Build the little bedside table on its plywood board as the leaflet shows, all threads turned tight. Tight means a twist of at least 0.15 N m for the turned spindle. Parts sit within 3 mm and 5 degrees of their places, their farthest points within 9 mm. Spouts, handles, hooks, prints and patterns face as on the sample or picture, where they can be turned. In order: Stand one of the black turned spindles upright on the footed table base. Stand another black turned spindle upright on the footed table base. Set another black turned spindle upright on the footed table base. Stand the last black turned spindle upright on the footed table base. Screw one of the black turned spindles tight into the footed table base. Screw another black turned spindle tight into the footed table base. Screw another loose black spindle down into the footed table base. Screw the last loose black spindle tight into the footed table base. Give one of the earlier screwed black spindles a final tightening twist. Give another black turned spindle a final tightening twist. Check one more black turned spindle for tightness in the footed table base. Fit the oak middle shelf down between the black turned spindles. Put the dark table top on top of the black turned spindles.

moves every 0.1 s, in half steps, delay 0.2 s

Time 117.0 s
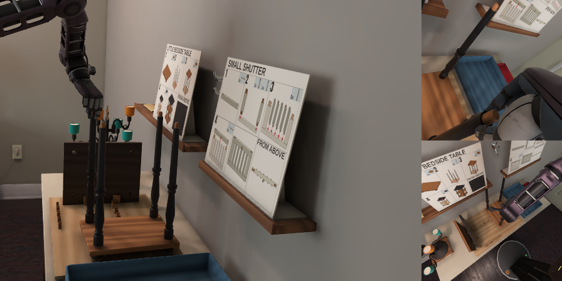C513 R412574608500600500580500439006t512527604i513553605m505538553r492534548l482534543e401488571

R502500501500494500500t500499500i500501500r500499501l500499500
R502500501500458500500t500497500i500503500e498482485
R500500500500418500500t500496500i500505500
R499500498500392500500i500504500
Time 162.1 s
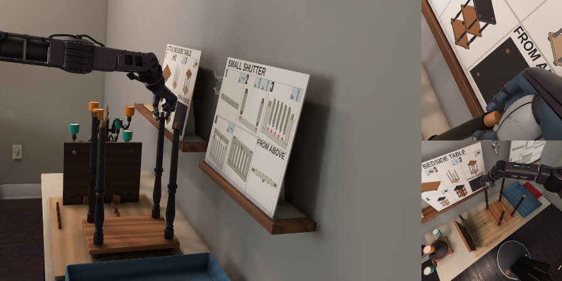C513 R464574631500600499560500580013t513521604i513558605m505536561r492534555l482533548e413525557

R493500504501464498500t500503500i500496500
Rt500499500i500496500
Ri500495500
R498500499500502500500t501503499i500498499
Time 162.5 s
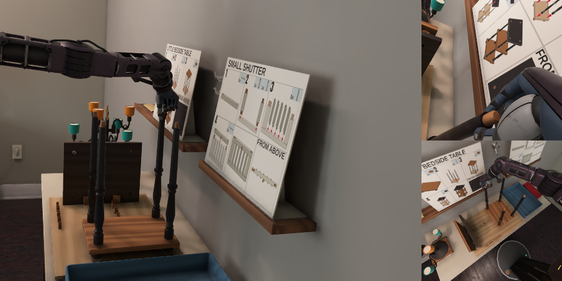C513 R464574631500600500526500597008t512524605i513553605m505537563r492534556l482532550e410528564

Rt501509498i501493497m500500498r500500498l500501499
R498498499500524500500t501514497i502488496m500500497l500500498
R496498501498556499500t501514496i502487496r500500497
R496498501500582500500m500500497l501500498e513472454
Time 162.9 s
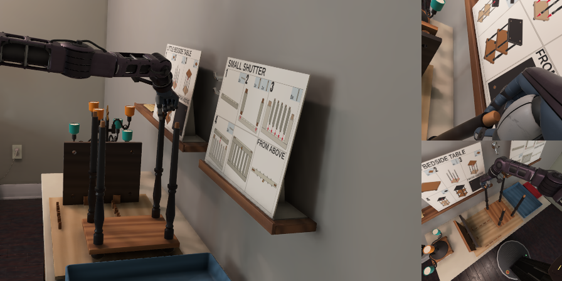C513 R464574631500600500528500596007t512524604i513552605m505537562r492534555l482533549e410528564

R496498501500590500500t502513496m500500497r500500498l501500498
R495500503502594501500r500500498
R497498503500596500500m500500497r500500498l500500498
R497498503501598498500
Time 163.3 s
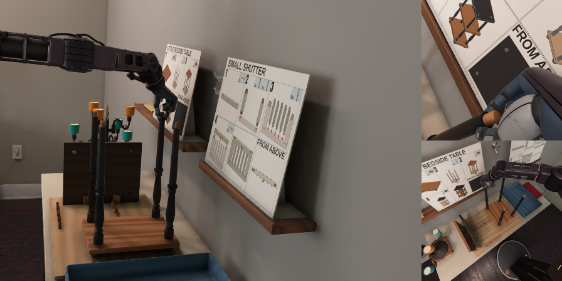C513 R464574630500600499572501569006t511525604i513552605m506537558r492534552l483533547e413524557

R497498503501598498500t503512496m500500497r500500498l500500498
R497498503500596500500
R497498503500592500500t504513496m500500498r500500498l500501499
R497498503500578500500t503509498i501493498
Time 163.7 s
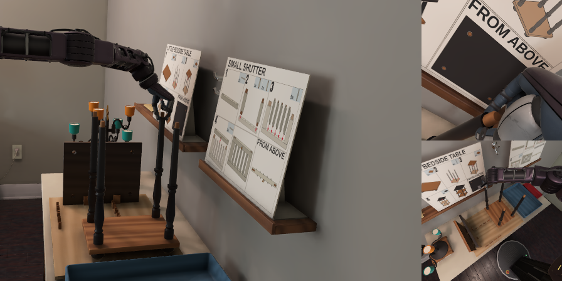C513 R465574630501600499599499512007t511525604i513551605m506537555r492533550l483533545e410521566

R495498503500546500500t501503500i500499500m500500501r500500501l500500501
R495500503500508500500t500499500i499502500
R496500501499464502500t501497500i500504500
R496500499499432502500t501495500i500507500m500500501r500500501
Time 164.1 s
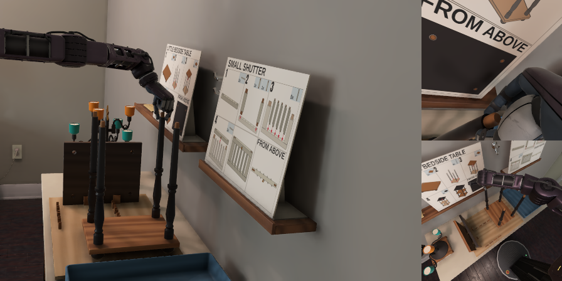C513 R465574631501600499595499470008t510523604i513551606m506537554r492533550l482533544e402524582

R497498497501412502500t501495500i500507500m500501503r500500503l500500501
R494498498502406501500t502498500i500504500m500500503
R494498500502404501500m500500505r499500503l500501503
R496498501502404501500t501501500r499500503l500500503e518510443
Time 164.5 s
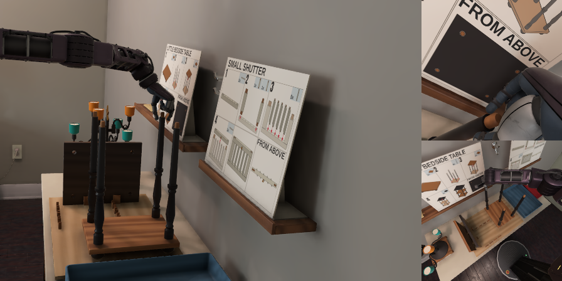C513 R465574631500600499599500515017t511519604i513559605m506537557r492533552l482533546e409523569

R498498501499402502500m499500504r500500502
R498498501500404500500t500505500i500495500l500499502
R498498501502408501500
R498500499502412501500t500505500i500495500l500500501
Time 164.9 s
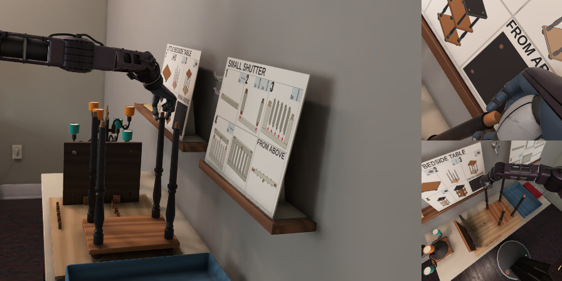C513 R464574631500600499569501572016t512519604i513559605m505537562r492533555l482533549e413524558

R498500501502438501500t500504500i500494500
R495500503501470498500t500504500i500495500
Rt500499500
Rt501505498i501495498
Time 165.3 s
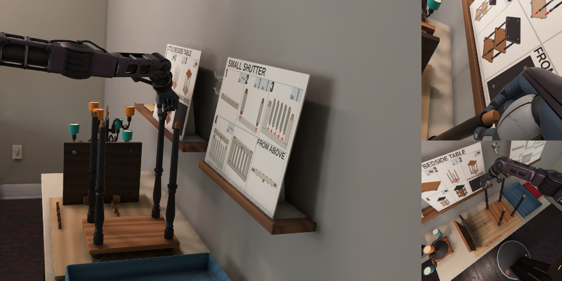C513 R465574631500600500527500596008t513524605i513553606m505537562r492533555l482533550e411528563

R496500501500502500500t501511497i502491497m500500497r500501498l500501498
R496500501500504500500t501515496i502487495r500500497l501500498
R496498501500530500500l501500498
R496498501498562499500i502486495m500500497r500500498l501500498
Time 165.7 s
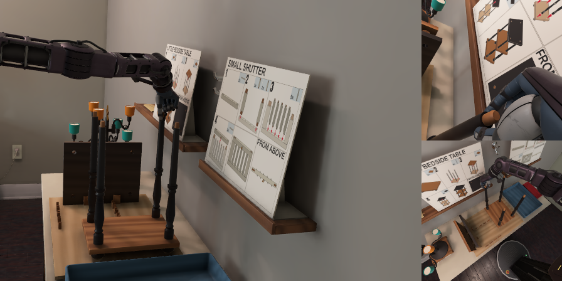C513 R465574631500600500526500596007t513525604i513552605m505537561r492534554l482533549e410528564

R496498501500584500500r500500498e514472464
R495498503500592500500t503514496m500500497r500500498l500500498
R497500503502596501500
R497498503502598501500i502487496m500500498r500500498l500500498
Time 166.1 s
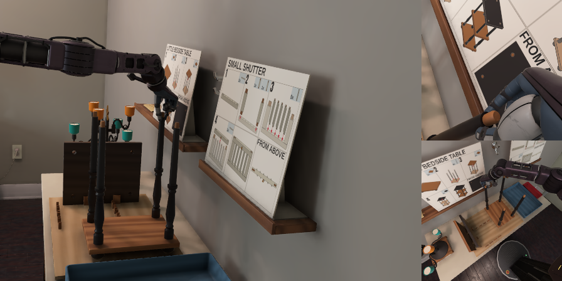C513 R464574630500600499563500578006t511525604i513551605m505537558r492534551l483533547e413526557

R497498503501598498500
R497498503500596500500t504513496m500500498r500501498l500501498
R497498503500594500500
R497498503500590500500m500500498
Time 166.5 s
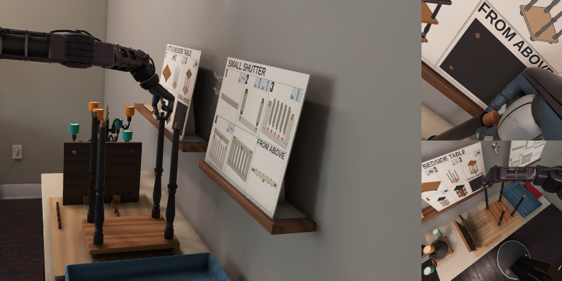C513 R465574630500600499597500524006t511525604i513551605m505537556r492533549l482533545e411522563

R496498505498572499500
R495500505500540500500i502489496m500501498r499501499l500501499
R495500503500516500500
hold
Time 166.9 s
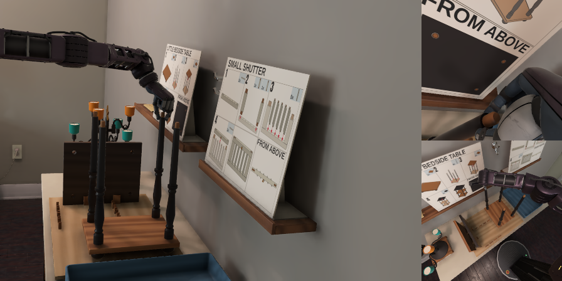C513 R465574630500600499596499472007t511524604i513550605m505537554r492534548l482534543e403524580

Rt506515496r500501499
Rt504512497i501491497
R496500505499498502500t501504499i500496499
R498500506499494502500t500499500i500501500r500499501
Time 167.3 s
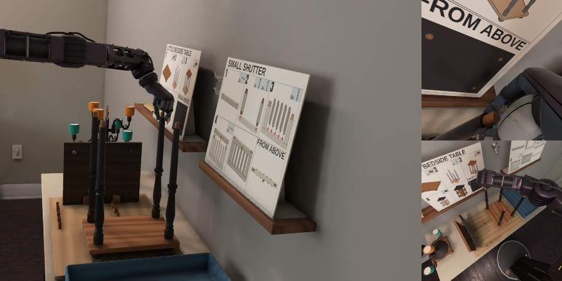C513 R465574630501600499595499468007t511524604i513551605m505538553r492535547l482535543e401524584

R499500504501468502500t500497500i500503500e531484455
R497500503502440501500t501495500i500505500
R495502496501420502500t502494500i500507500m500499504r500499502l500500502
R495500496501410502500t502496500m500500504r500499505l500499503
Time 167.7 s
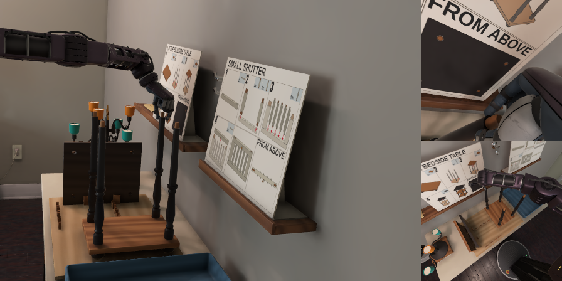C513 R465574631501600499598499481011t510522604i513553605m505538553r492535548l482535543e402524581

R494496498501406502500t502500500m500500505l501498505
R494498500500402500500m500500505l500499503
R496498501500402500500m500500503r500500502
R498498501502402501500t500502500i499498500m500499504r500500503l500499503
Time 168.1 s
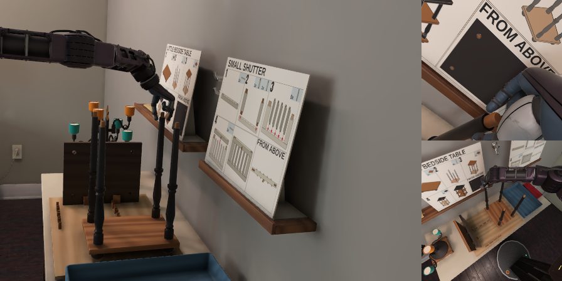C513 R465575631500600499592500540018t512518604i513559606m505538557r492533552l482533547e411522563

R498498501502406501500t500505500i500495500m500499503
R500498500500410500500i500494500
R498500501500426500500t500504500i500494500l500500501
R495500503501456498500t500504500i500494500
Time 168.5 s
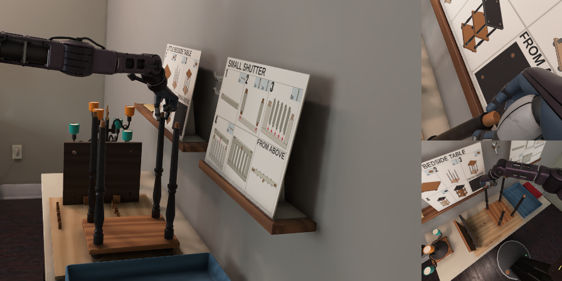C513 R465574631500600500550500587012t513522604i513557606m505537562r492533555l482532550e412526558

R493500502501484498500t500499500i501494500
Ri501493500
R496500499500502500500t501506499i501495498
Rt501512497i501490496m500500498r500500498l501501498
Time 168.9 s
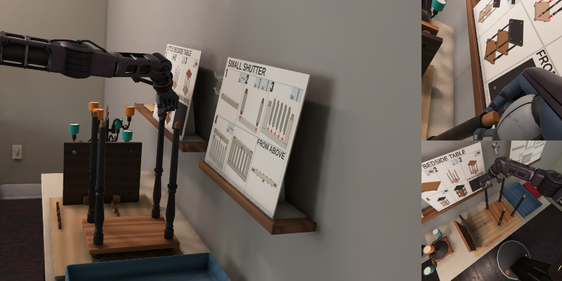C513 R465574631501600500525500597009t512522605i513551606m505537562r492533555l482532550e410528565

R496500499498518499500t501515496i502486494m500500497
R496498501498550499500r500500497e514486456
R496498501500578500500t502514496i503485494m500500497l500500498
R496498501502590501500r500500498l500500498
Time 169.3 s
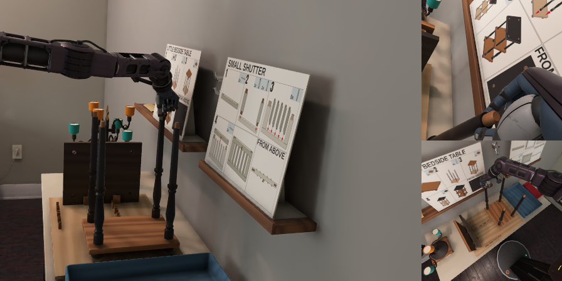C513 R465575631501600499533500594007t512524604i513550606m505537560r492534554l482533548e411528563

R495498503502596501500i502486495m500500497r500500498
R495498503500598500500r500500498l500500498
R497498503501596498500
R497498503501596498500t504514496m500500498r500500498l500500498
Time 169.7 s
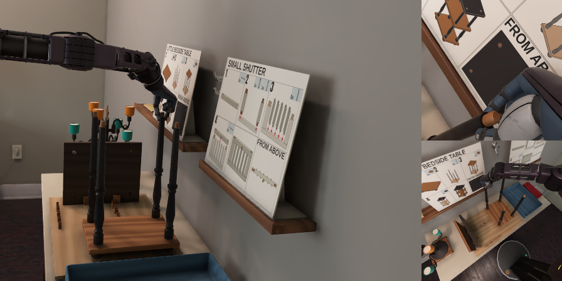C513 R465575630500600499581500559006t511524604i513550605m505537557r492533551l482533546e413523558

R497498503500594500500
R497498503500590500500
R496498505498580499500t504512497i502488496m500500498r500501499l500501499
R496498505498554499500t502505499i501495499m500500499
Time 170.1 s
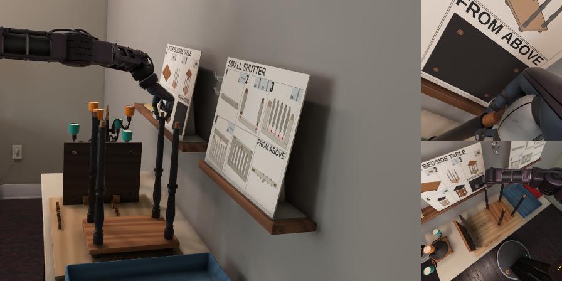C513 R465575630500600500600500500007t511524604i513550605m505537555r492533549l482533544e409522569

R495498505500522500500t501500500i500501500m500500501r500500501l500500501
R497498503500480500500t501498500i500503500r500499501l500499501e519484470
R496500501499444502500t501496500i500505500
R495500496499422502500t501494500i499509500m500500502r500500502l500500501
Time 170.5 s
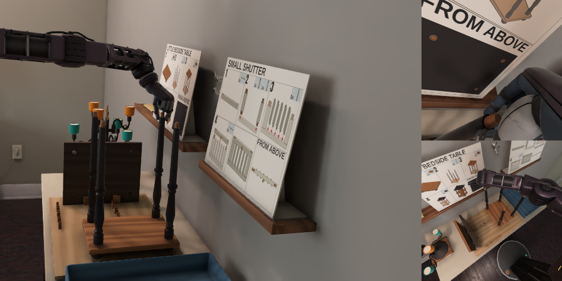C513 R465574631501600500596499471009t510523604i513552606m505537555r492534549l482534544e401524583

R495498496501412502500t501495500i499507500r500500502l500500501
R496496499502404501500t502500500m500500502r500501504
R496498501500402500500m500500502l500500501
R496500501500404500500t501502500r500501503l500500501
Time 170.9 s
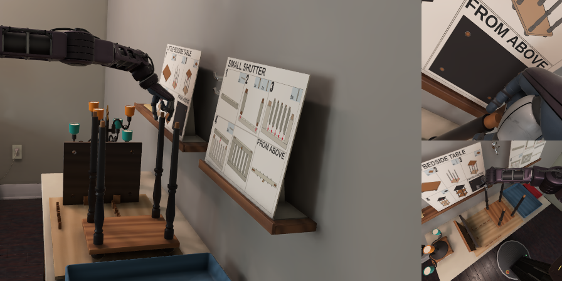C513 R465575631500600499597500523018t511517604i512559606m505537557r492533551l482533546e409521568

R498498501502404501500i500499500m500500502r500500502l500500501
R498498501502406501500t500505500i500493500m500500504l501499504
R500498500500410500500
R498500501501422498500t500505500i501493500
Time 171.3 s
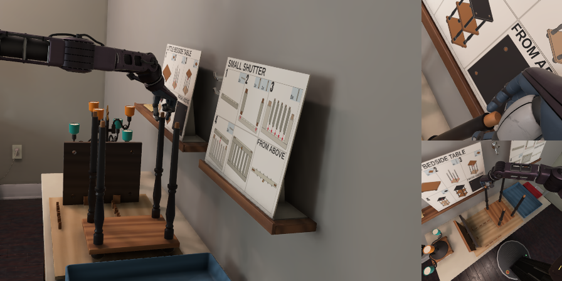C513 R464574631500600500563500577016t513519604i512559606m505537559r492534555l482533547e413524558

R495500503501452498500t500504500i501493500
R493498502501482498500t500502500i501493500
Rt500503499i500496499
R496500499500502500500t501509498i501492497m500500499r499500499l500501499
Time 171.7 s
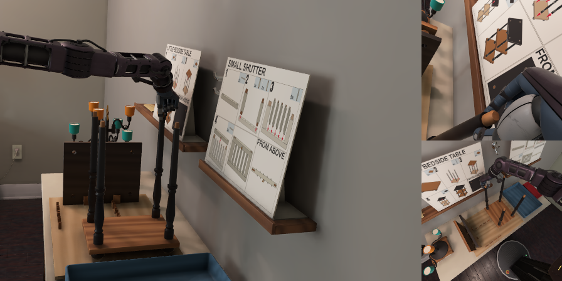C513 R465574631500600500526500597008t513523605i513552606m505537562r492534555l482532550e410528564

Rt501514496i502487495m500500497r500500497l500500498
R498498501498516499500t502514495i503486494
R498498501498546499500t502515495i503485494m500500497l501500498e513484460
R496498501500574500500t502515496m500500497r500500498l501500498
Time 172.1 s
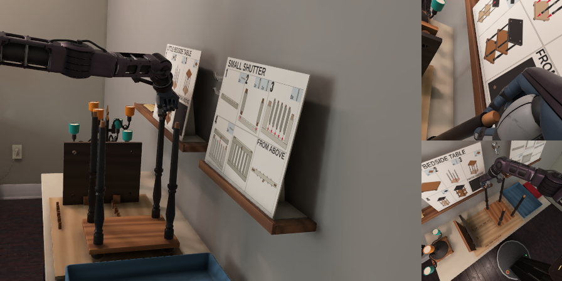C513 R465575631500600500527500596007t512524604i513551606m505537560r492534553l482533549e410528564

R494498500502590501500i501486495r500500498
R495498503502596501500i501486495m500500497r499500498l500500498
R495498503500598500500
R497498503500596500500t505514496m500500498r500500498l500500498
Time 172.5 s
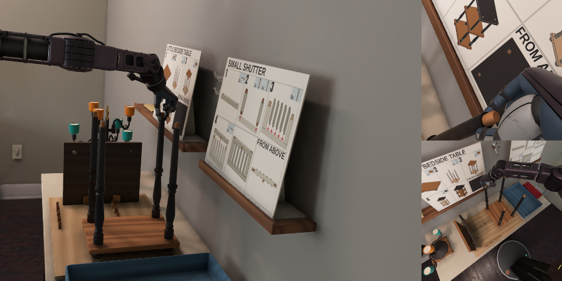C513 R465575630500600499569500573006t511525604i513551605m506537557r492534551l483533547e413524557

R497498503501598498500m500500498r500501498
R497498503501596498500
R496496505501590498500
R498498506500582500500m500501498r500501499l500501499
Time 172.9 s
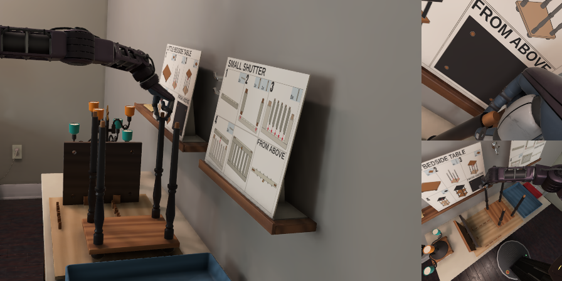C513 R465575630500600500599500517006t511525604i513550606m506537555r492534549l482533545e410520565

R496498505500558500500
R495498505499530502500
R495498503
Rt506516495i502487495r499501499l500501499
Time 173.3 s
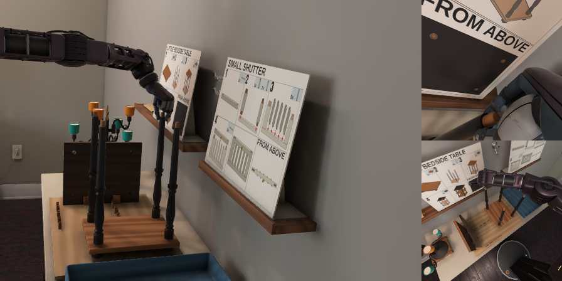C513 R465574631501600500596499471007t511524605i513550605m506538553r492535548l482534544e402523582

hold
hold
R497500503500500500500
hold
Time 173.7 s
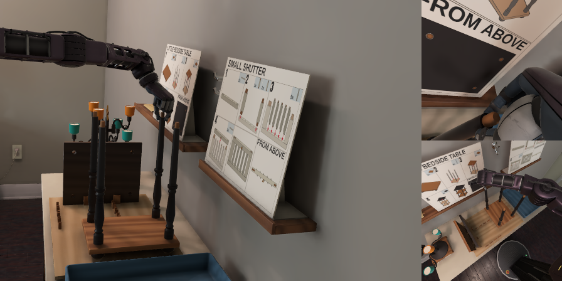C513 R465574630500600499595500469007t511524604i513550605m506538552r491536547l482535543e400524584

hold
Rt507515496
Rt505512497i501490497
R496498505t502504499i501497499
R496500507499494502500t500499500i500501500
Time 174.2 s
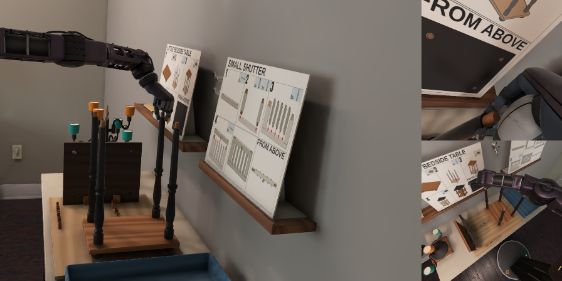C513 R465575630501600499595499469007t511524604i513550605m506538552r491536547l482535543e401524584

R498500508499468502500t500497500i500503500
R496500505501440502500t500495500i499505500
R496498499502420501500t501494500i499508500m500499504r500499504l500500502
R495498495502410501500t502498500i500506500m500500504r500499503l500499503
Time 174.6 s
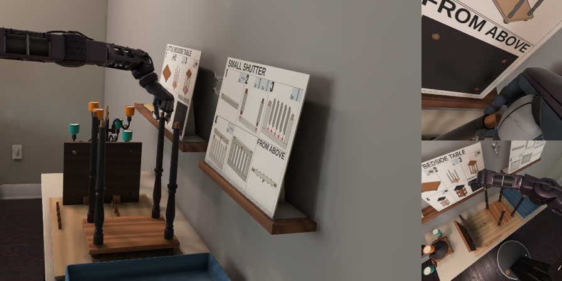C513 R465575631500600499597499476010t511522605i513552606m506538552r491536547l482535543e402523581

R495498496502406501500m500499506r500498506l501498505e533496420
R494500500499404502500m500500505r500500503l500499503
R495498503500404500500m500500505r500500503l500500503
R497498503502404501500t500502500i500498500m500500504r500500503l500500503
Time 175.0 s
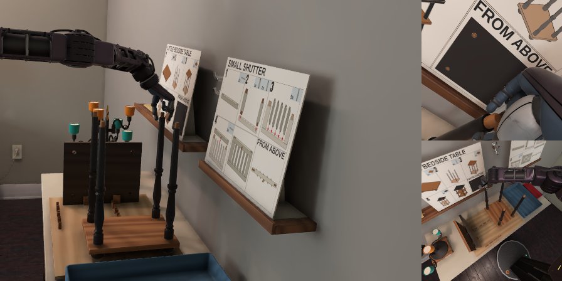C513 R465575631501600499594500533017t512518605i513559606m506537557r491535551l482534546e411521563

R498498499502406501500t500506500i500494500
R500498500500410500500
R498498501500424500500t500505500i500494500l501500500
R493500504501456498500t500502500i500493500
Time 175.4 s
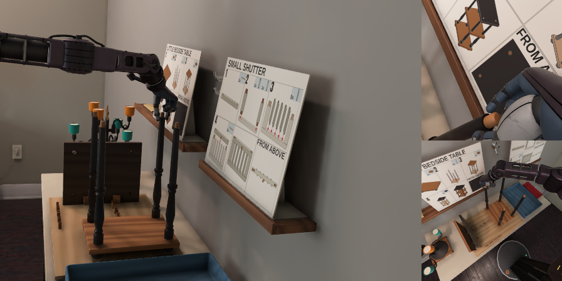C513 R464575631500600500556500583014t513521605i513557606m506537562r491534555l482533550e413526558

R493500502t500499500i501494500
Ri501494500
R498500499500502500500t501508498i501494498
Rt502514497i502490496m500500497r500500498l500500498
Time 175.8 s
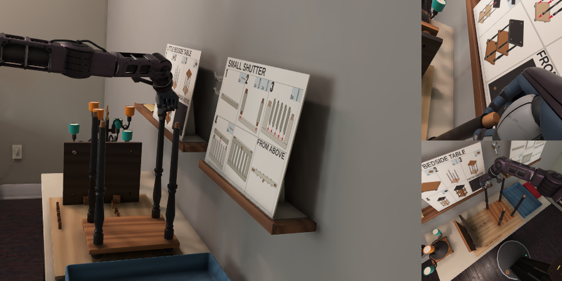C513 R464574631501600500525500597009t512522605i513551606m506537562r491534555l482533550e410528564

R498500499498518499500i502489495
R496500499498548499500r500500498l501500498
R496498501500574500500m500500497r500500498l501500498e515474452
R495498503502588501500t502513496i501488496r500500498
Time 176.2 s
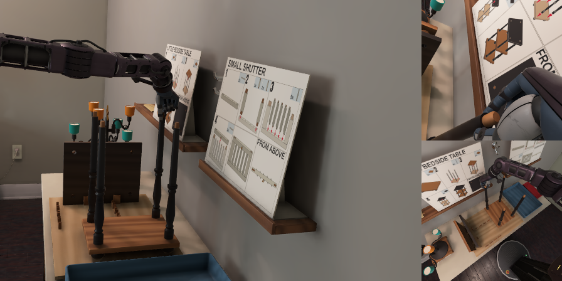C513 R465575631501600500529500596007t512524605i514550606m506537560r491534554l482533548e411528564

R495500503502594501500t503514496i502486495m500500497r500500498l500500498
R497500503500596500500t503515496i502485495m500500497r500500498l500500498
R497498503500596500500r500500498
R496498505500598500500t504514496m500500498r500500498l500501498
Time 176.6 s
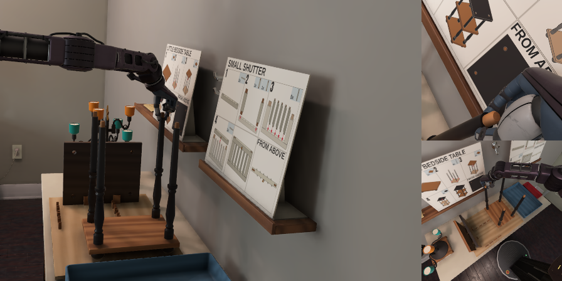C513 R465575631500600499575500567007t511525604i513551606m506537557r491534552l482533546e413523558

R496498505501596498500m500500498r500501498
R496498505501590498500
R496498505500582500500t505514496i502488495
R495500505500558500500t502507498i500495498
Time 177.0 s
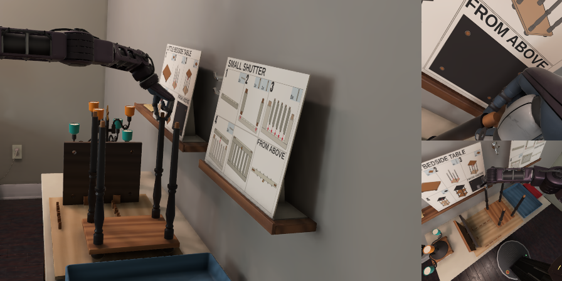C513 R465575630500600499600500509007t511524605i513550606m506537554r492534549l482534544e409521569

R495500505500526500500t501500500i500501500m500500501r500499501
R497500503500486500500t501498500i500503500
R498500501499450502500t501495500i500504500
R497498497499424502500t501492500i500509500m500500502r500500502l500500501
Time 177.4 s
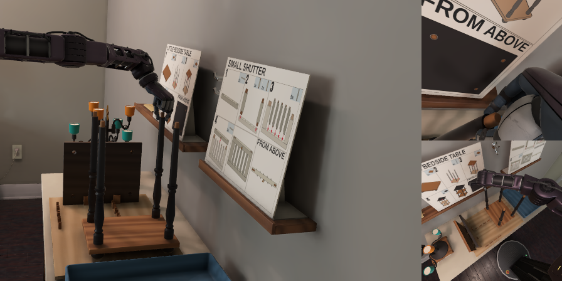C513 R465575631501600499595499470008t510523604i513551606m506537554r492535549l482534544e401524583

R495498496501412502500t501497500i499507500r500500503l500500503
R494498498501406502500m499500505r500500503l500499502
R494500500501404502500t501502500m499500505r500500503l501498503e525504434
R496498501502404501500m500500505r500501503l501499503
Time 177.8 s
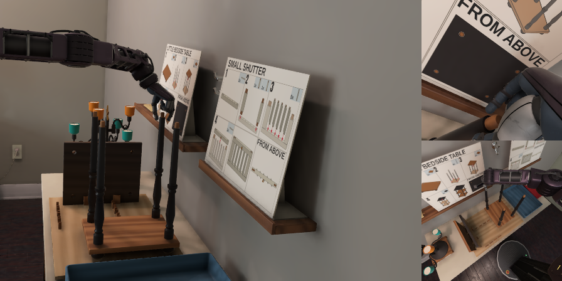C513 R465575631501600499599500513018t511517605i513559606m506537556r492534551l482534545e409522568

R498498501502404501500i500499500m500499503r500500502
R498498499502404501500t500506500i500494500m500500502r500500502l500500502
R498498499500408500500
R498498501501418498500t500505500i500493500l500500501
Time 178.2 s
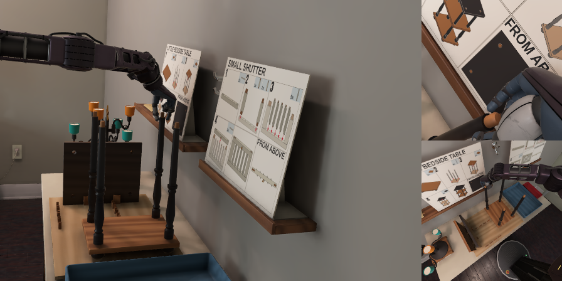C513 R464575631500600499572500570017t512519605i512560606m505537561r492534554l482533549e413524558

R495500505501448498500t501504500i501493500
Rt500499500i501493500
R496500501i501493500
Rt501507498i501495498
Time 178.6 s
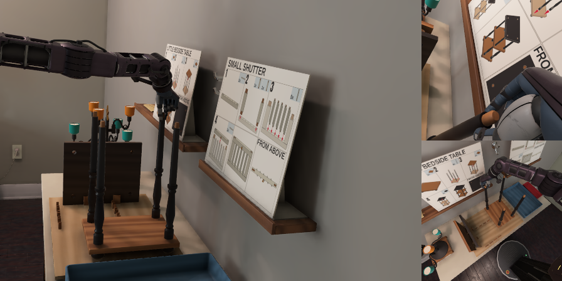C513 R465575631500600500528500596009t512523605i513553606m505537562r492534556l482532550e410528564

R498500499500502500500t502513497i502491496m500500498r500500498l500501498
R498500499500510500500t502518495i502486494m500500497l501500498
R496498501500540500500t502516496r500500497l501500498
R496498501500570500500m500500497l501500498
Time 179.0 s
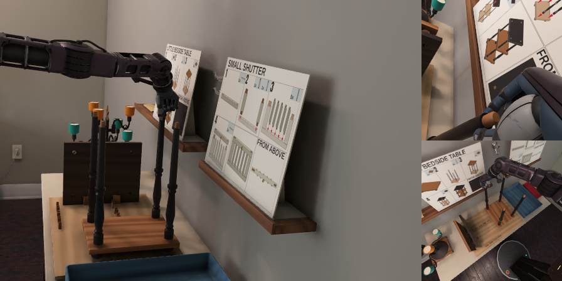C513 R465575631501600500526500597008t512523605i513551606m505537562r492534555l482533550e410528565

R496498501500588500500r500500498e510468463
R495498503500594500500m500500497r500500498l500500498
R497498503500596500500
R496498505502598499500m500500497r500500498l500500498
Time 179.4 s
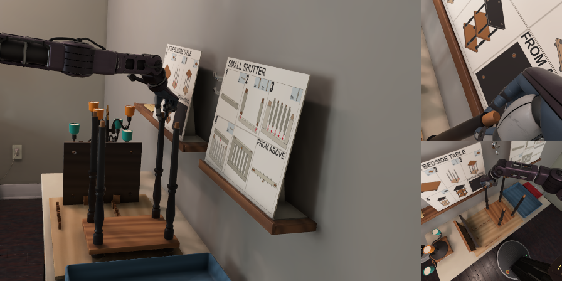C513 R465575631500600499561500579006t512525605i513551606m505537558r492534552l483533547e413526558

R496498505502598499500
R497498503500596500500m500500498r500500498l500501498
R497498503500590500500t504515496m500500498r500500498
R498498506500584500500
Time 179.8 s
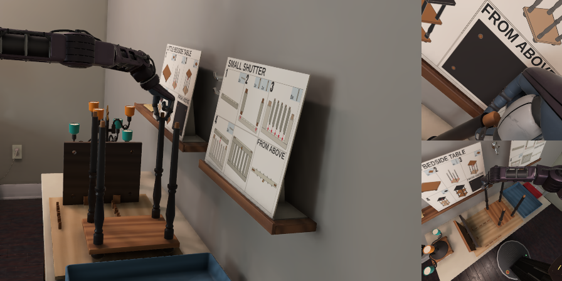C513 R465575631500600500596500528007t511525605i513551606m505537555r492534550l482533545e411522564

R496498505500564500500
R495498505500536500500t506515495i502487495m500501499r500501499l500501499
hold
hold
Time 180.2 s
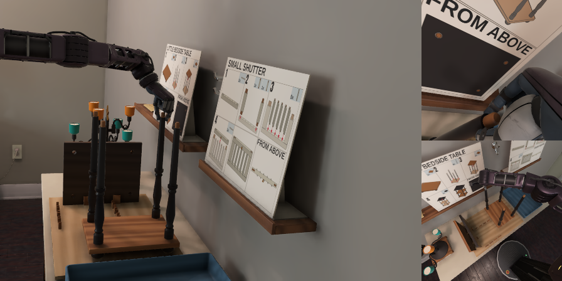C513 R465575631500600500597500474007t510524605i513550606m505537554r492534548l482534544e402524581

hold
Rt507515496r499501499
R497498503500500500500
hold
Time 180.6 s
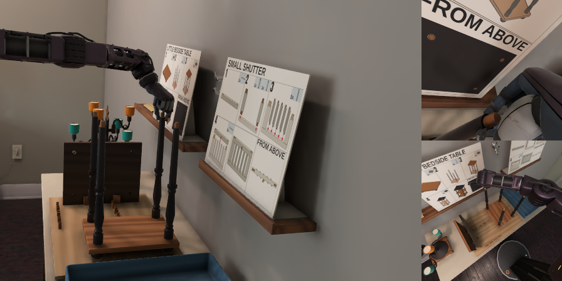C513 R465575631501600500595499469008t510524604i513550605m505538553r492534548l482535543e400524584

hold
hold
Rt507514496i502490496r500501500
R496500505501494502500t503506499i501496499
